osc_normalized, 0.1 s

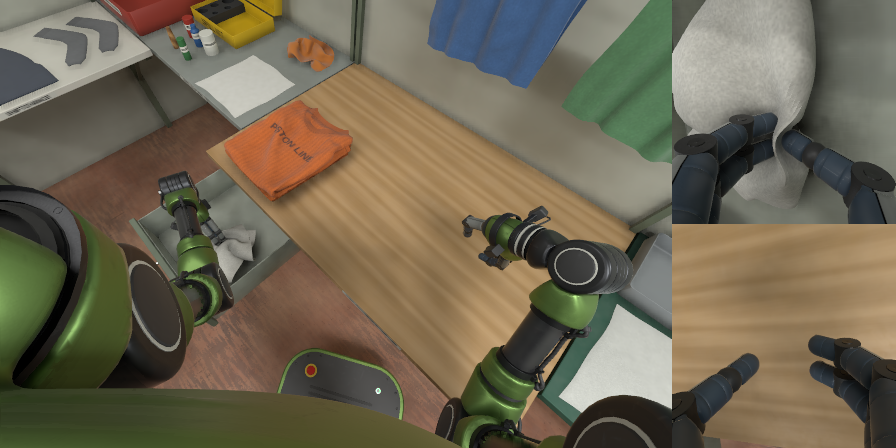R 449 -204 981, 35 7 -93, -51 -82 -26, 39, tips 0 -28 145, 12 27 146, -12 28 147. L 426 507 686, -26 -42 -87, 46 74 -50, 2, tips 0 7 141, 12 -13 147, -12 -12 146. Base. Head 15 60. Camera 97 18 1557, 48 13 -87, 26 -97 0

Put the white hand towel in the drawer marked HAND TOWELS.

[0.000, 0.000, 0.000, 0.000, 0.000, 0.000, 0.38, 0.000, 0.000, 0.000, 0.000, 0.000, 0.000, 0.000, 0.000, 0.000, 0.006, 0.007, -0.007, 0.000, 0.000, 0.000, 1.00, 0.000, 0.000, 0.000, 0.000, 0.000, 0.000, 0.000, 0.000, 0.000, 0.000, 0.000, 0.000, 0.000, 0.000]
